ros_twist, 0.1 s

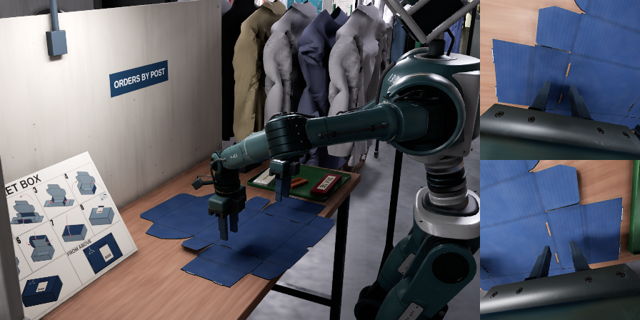R 424 -76 66, 3 7 -100, -25 -97 -7, 36. L 501 207 66, 0 -10 -99, -26 -96 10, 36. Base. Camera 69 1440 738, 29 -90 -34, -95 -31 1

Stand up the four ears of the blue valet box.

right_twist: {linear: {x: -0.231, y: -0.029, z: -0.014}, angular: {x: 0.14, y: 0.08, z: 0.00}}
right_gripper: {position: 0.036}
left_twist: {linear: {x: -0.188, y: 0.140, z: -0.014}, angular: {x: -0.06, y: 0.14, z: -0.03}}
left_gripper: {position: 0.036}
cmd_vel: {linear: {x: 0.000, y: 0.000}, angular: {z: 0.00}}
